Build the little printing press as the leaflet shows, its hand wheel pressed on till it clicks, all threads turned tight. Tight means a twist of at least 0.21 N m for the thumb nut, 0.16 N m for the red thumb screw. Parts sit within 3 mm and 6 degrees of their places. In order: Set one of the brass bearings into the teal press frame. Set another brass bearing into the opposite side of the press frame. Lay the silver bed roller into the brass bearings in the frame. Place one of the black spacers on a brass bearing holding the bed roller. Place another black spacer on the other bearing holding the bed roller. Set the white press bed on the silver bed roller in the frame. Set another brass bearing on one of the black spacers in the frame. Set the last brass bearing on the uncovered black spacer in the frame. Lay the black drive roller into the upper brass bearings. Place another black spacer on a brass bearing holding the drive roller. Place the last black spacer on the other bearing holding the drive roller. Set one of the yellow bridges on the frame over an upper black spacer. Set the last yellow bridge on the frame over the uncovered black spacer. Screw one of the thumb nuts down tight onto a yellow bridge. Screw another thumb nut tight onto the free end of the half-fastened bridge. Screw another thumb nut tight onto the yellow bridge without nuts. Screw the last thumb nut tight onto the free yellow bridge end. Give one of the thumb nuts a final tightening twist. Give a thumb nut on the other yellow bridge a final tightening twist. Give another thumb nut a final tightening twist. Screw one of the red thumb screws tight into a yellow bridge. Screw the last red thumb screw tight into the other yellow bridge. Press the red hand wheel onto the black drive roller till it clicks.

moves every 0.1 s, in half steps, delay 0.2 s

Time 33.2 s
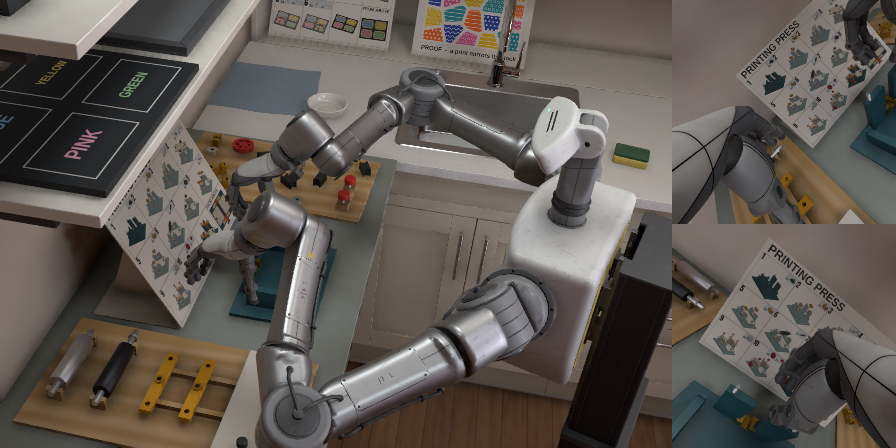C537 R479767603500600500401500517028t515529635i525572636m507572635r489574632e568725663 L472762542500600500587500451104t509510633i525388635m506387635r489387631e506747448

B517480521
B525470531
B532461540
B537456545
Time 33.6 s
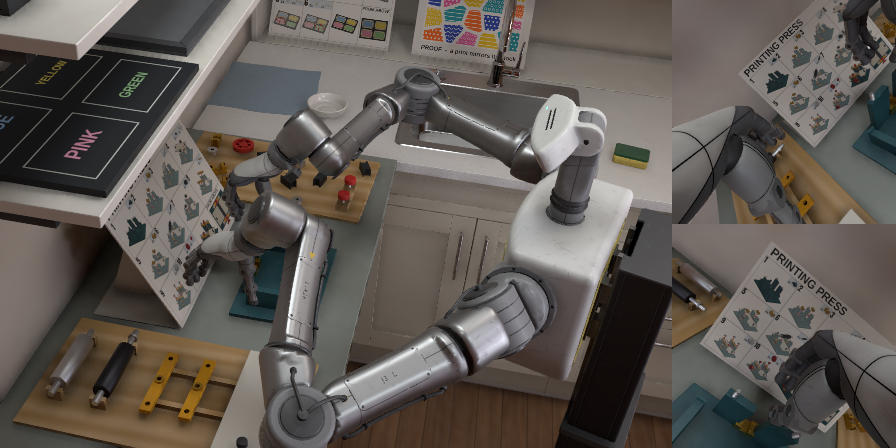C537 R477766603500600500401499514028t515529635i525572636m507572635r489574632e564725666 L472761541500600500589500454104t509510633i525388635m506387635r489387631e508747450

B540453549
B540453549
B537456547
B533461541
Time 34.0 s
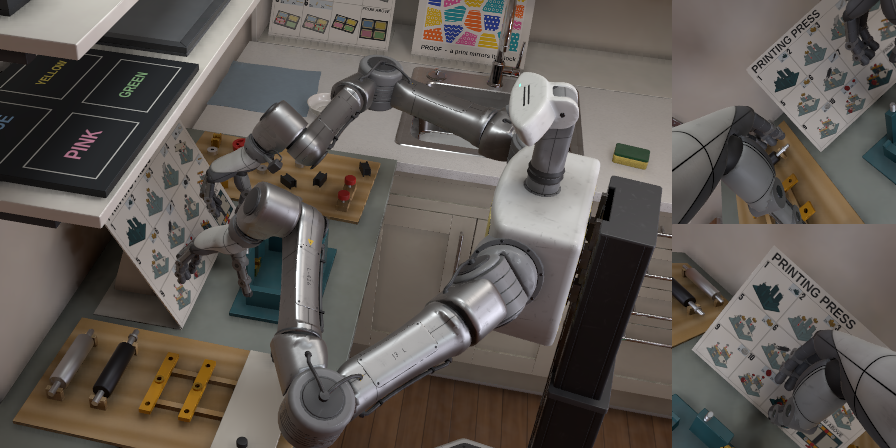C537 R466767606500600500400500503028t515529635i525572636m507572635r489574632e543725679 L468762545500600500593500464104t509510633i525388635m506387635r489387631e516747458

B527468534
B519477524
B509488512
hold
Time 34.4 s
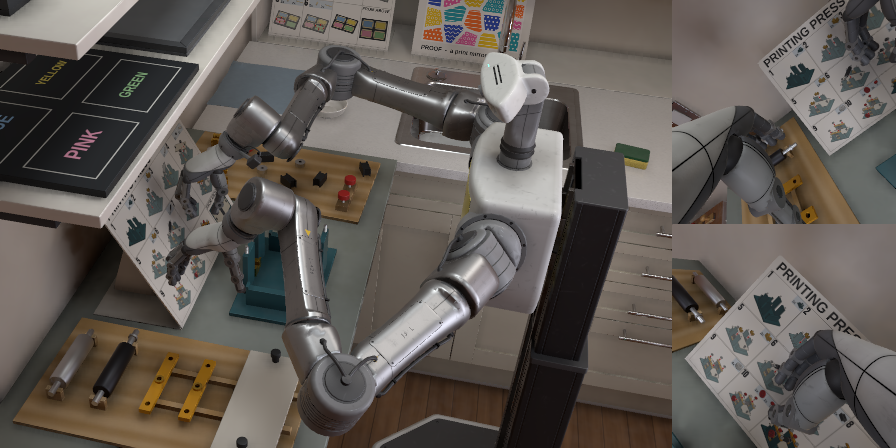C537 R454767606500600500401500490028t515529635i525572636m507572635r489574632e522725688 L464762545500600500597500477104t509510633i525388635m506387635r489387631e523747465

hold
hold
hold
hold
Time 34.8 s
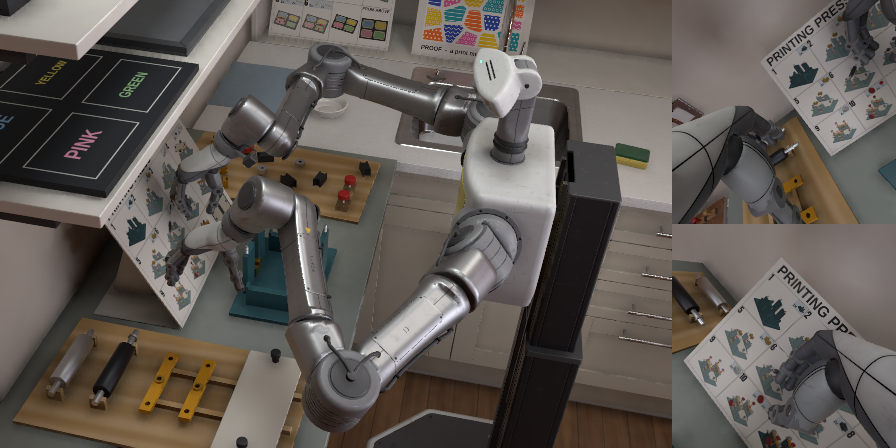C537 R451767606500600500401500486028t515529635i525572636m507572635r489574632e518725689 L463761545500600500598500480104t509510633i525388635m506387635r489387631e524747466

hold
hold
R506496499
hold
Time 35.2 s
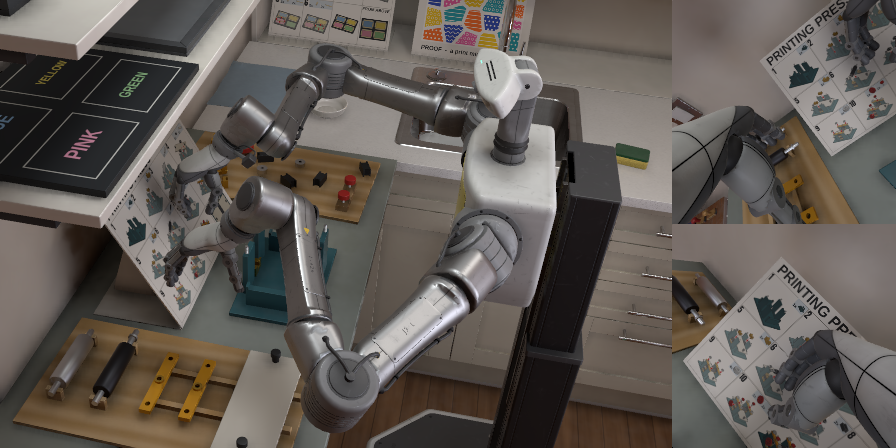C537 R451767606500600500401500486028t515529635i525572636m507572635r489574632e518725689 L463762545500600500598500480104t509510633i525388635m506387635r489387631e524747466

Rt500501500r500499500
R506500513t500498500i500502500m500502500r500502500
R514500527
R524500553500502500500m500502500
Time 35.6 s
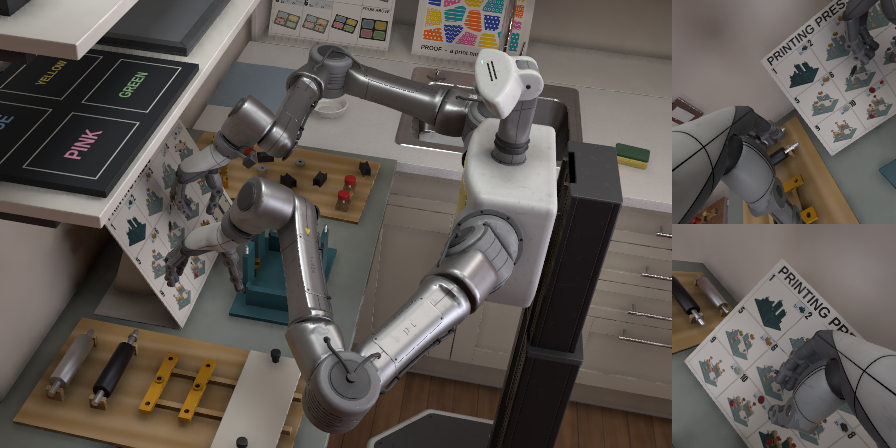C537 R451767605500600500401500486028t515529635i525572636m507572635r489573632e518725689 L463762545500600500598500480104t509510633i525388635m506387635r489387631e524747466

R535502579500504500500
R542504602500504500500
R544506615500504500500e557504593
R542506621501506498500e566500594
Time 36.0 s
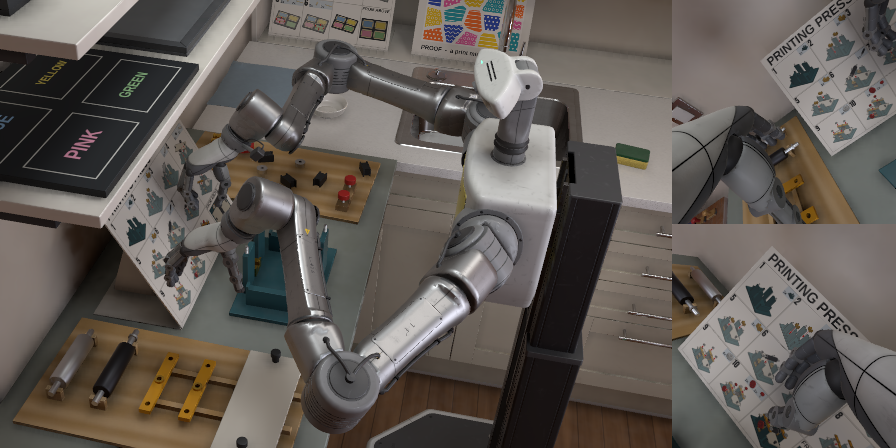C537 R455767616499600500401499488032t515527635i525574636m507575635r489575632e522726699 L463762545500600500598500480104t509510633i525388635m506387635r489387631e524747466

R539508622499506497500e572500588
R535510621499506497500
R531510623501506498500
R527510626501506498500
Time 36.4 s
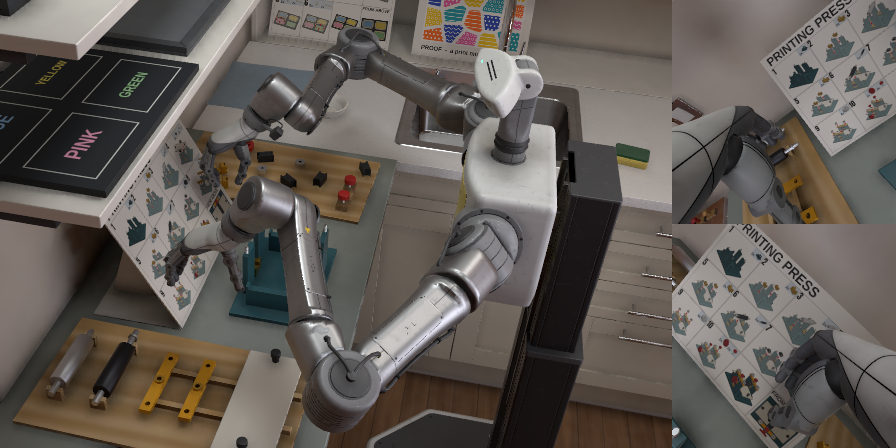C537 R463769637499600500400499491032t515527635i525574636m507575635r489575632e537727720 L463762545500600500598500480104t509510633i525388635m506387635r489387631e524747466

R523510625500506500500
R516510626500506500500e580496550
R509512624501508498500e573492541
R502514624501508498500
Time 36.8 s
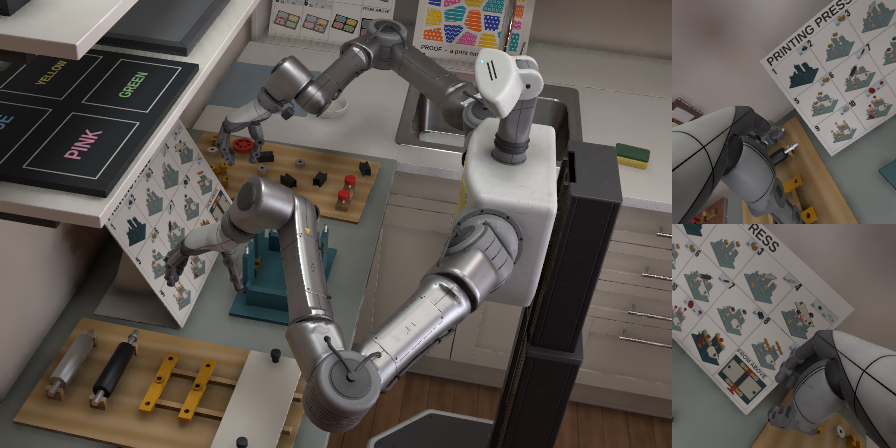C537 R469772667499600499400499496032t515527635i525574636m507575635r489575632e555728736 L463762545500600500598500480104t509510633i525388635m506387635r489387631e524747466

R495514624500506500500
R486516624500506500500
R477516620502506501500
R465518615502506501500
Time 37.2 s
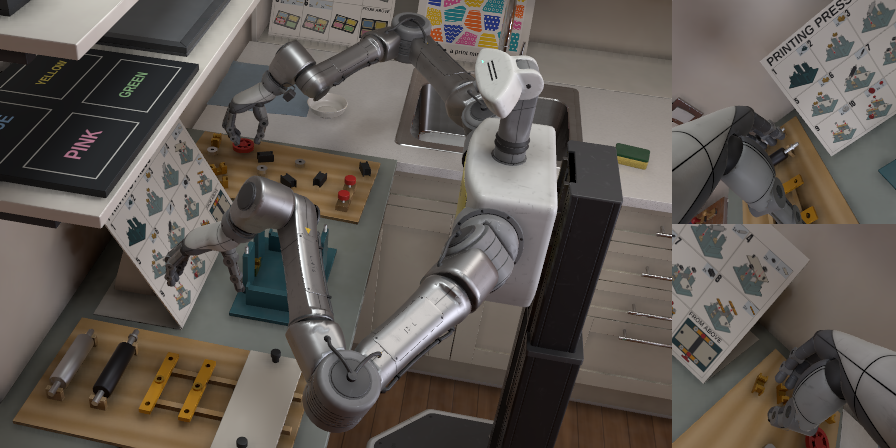C537 R469775694500600499400500501032t515527635i525574636m507575635r489575632e570727743 L463762545500600500598500480104t509510633i525388635m506387635r489387631e524747466

R456522612500506500500e486512496
R445526602e467518489
R434532593501504503500e451522481
R434540574e442530475
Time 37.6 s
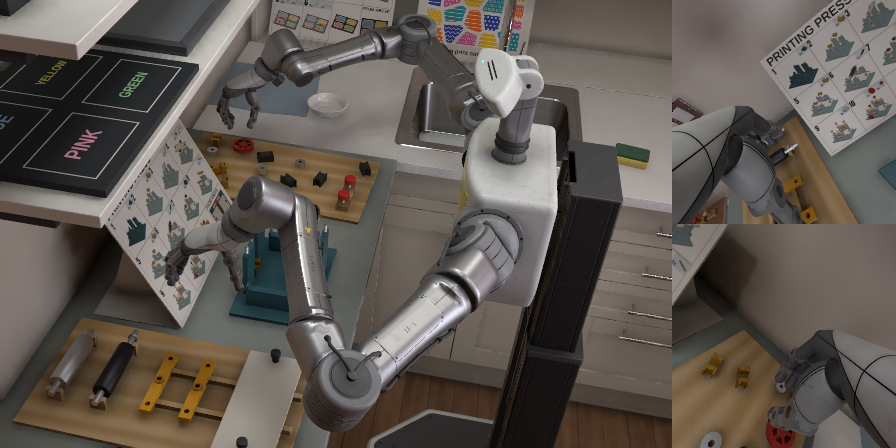C537 R462779720501600499400501505032t515527635i525574636m507575635r489575632e573729745 L463761545500600500598500480104t509510633i525388635m506387635r489387631e524747466

R441542553503502502500
R460540529503502502500
R481530512
R494518501
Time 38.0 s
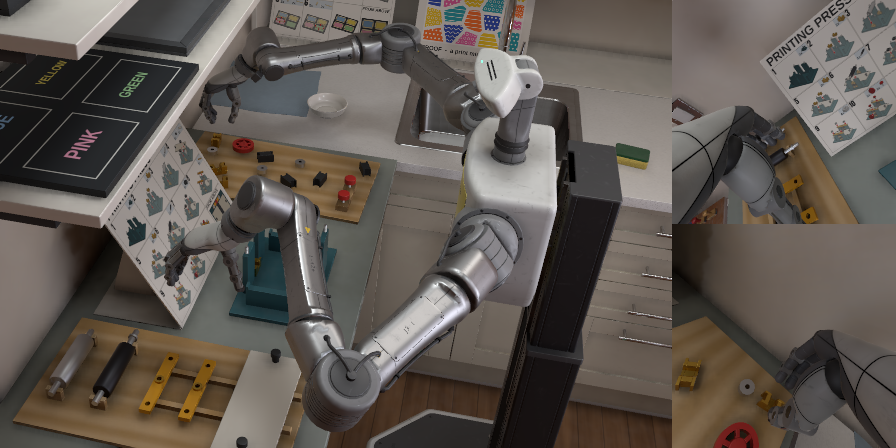C537 R448788737501600499400501507032t515527635i525574636m507575635r489575632e562734740 L463762545500600500598500480104t509510633i525388635m506387635r489387631e524747466

hold
hold
hold
hold
